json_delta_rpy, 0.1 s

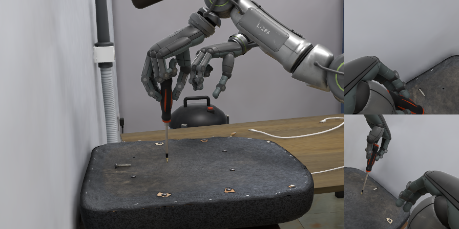R 828 -82 374, 27 41 -87, 70 54 47, 44, tips 18 24 148, 28 86 149, 8 86 149, -12 48 79, -26 47 71. L 897 182 416, 9 1 -100, -96 -26 -9, 18, tips 16 -37 148, 28 -70 148, 8 -75 149, -12 -49 68, -26 -49 61. Camera 677 1450 672, 16 -96 -23, -99 -15 -4

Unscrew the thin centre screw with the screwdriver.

{"left": {"position": {"x": -5.0, "y": -2.0, "z": -0.3}, "rotation": {"roll": -0.4, "pitch": -0.2, "yaw": 10.0}, "grip": 0.03}}
